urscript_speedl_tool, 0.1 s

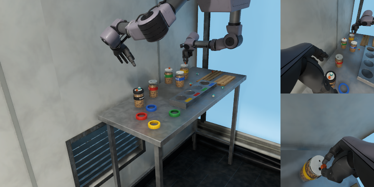R 317 546 1839, 1 100 -1, -15 1 99, 1, tips 14 35 124, 21 57 125, 5 45 63, -12 43 55, -28 40 51. L -66 366 1300, 49 87 7, 15 0 -99, 96, tips 15 12 123, 26 -105 124, 5 -106 125, -16 -106 122, -40 -102 103. Base. Camera 687, -3 39 92, 100 7 0

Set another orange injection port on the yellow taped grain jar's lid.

speedl(in_tool([-0.001, 0.002, 0.010, -0.12, -0.01, 0.00]), a=5) # right
rq_move(255) # right
set_thumb([0.000, 0.000, 0.000]) # right
set_index([0.000, 0.000, 0.000]) # right
set_middle([0.000, 0.000, 0.000]) # right
set_ring([0.000, 0.000, 0.000]) # right
set_little([0.000, 0.000, 0.000]) # right
speedl(in_tool([0.000, 0.000, 0.000, 0.00, 0.00, 0.00]), a=5) # left
rq_move(0) # left
set_thumb([0.000, 0.000, 0.000]) # left
set_index([0.000, 0.000, 0.000]) # left
set_middle([0.000, 0.000, 0.000]) # left
set_ring([0.000, 0.000, 0.000]) # left
set_little([0.000, 0.000, 0.000]) # left
set_base([0.000, 0.000, 0.00])
